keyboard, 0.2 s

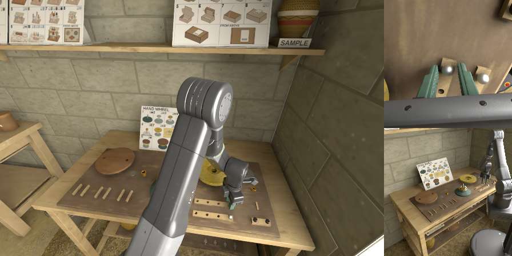R 174 691 433, 0 100 0, 20 0 -98, 30. Base. Camera 730, 0 54 84, 100 0 0

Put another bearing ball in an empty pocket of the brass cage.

> x18
